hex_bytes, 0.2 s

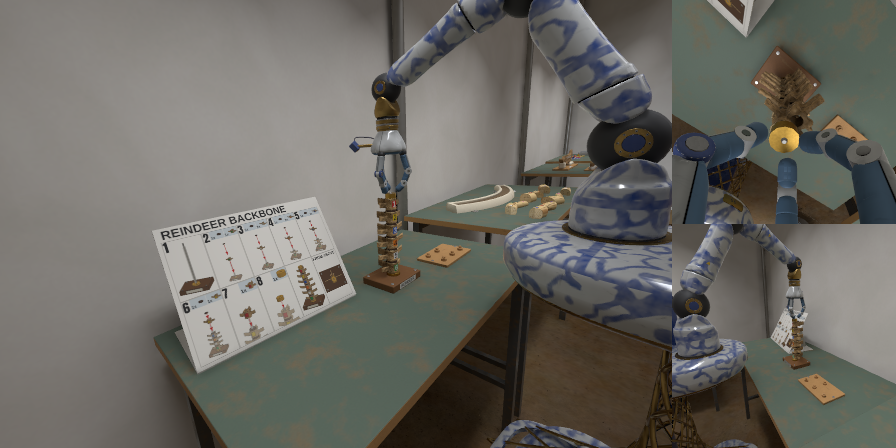R 137 126 829, -1 100 -1, 61 1 80, 31, tips 0 -25 147, 13 16 145, -19 15 147. Base. Camera 1168, -2 26 97, 100 8 0

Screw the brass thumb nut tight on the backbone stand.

8797B363F80080080094F80076A8018B283080E77B833800800800800
